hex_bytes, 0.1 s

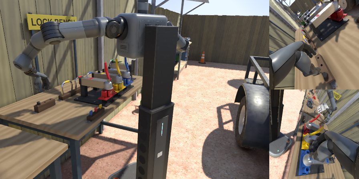R 13 279 1662, -1 100 0, -72 0 -69, 14, tips 17 31 123, 25 62 124, 6 62 125, -14 62 121. L -584 431 1201, 0 100 1, -39 0 -92, 50, tips 17 -13 123, 27 -80 125, 6 -80 124, -16 -80 121. Base. Camera 1437, 1 33 95, 100 -3 0

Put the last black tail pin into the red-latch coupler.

800800800800800800DB98008008008008008008008008008008008007D988087280A7FF7F77A1800800800800800800800800800800800800800800800
